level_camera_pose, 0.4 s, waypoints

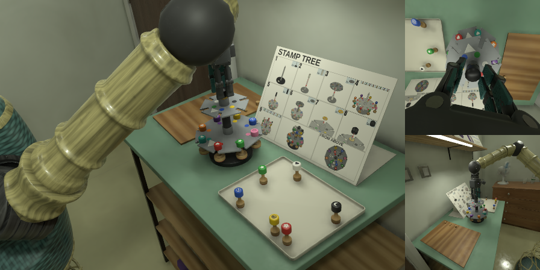R -25 539 1076, 0 100 0, -28 0 96, 39. Base. Camera 779, -8 54 84, 99 15 0
R494635519500600500472500596039 B500500500

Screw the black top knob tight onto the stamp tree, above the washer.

R494635519500600500473500596000
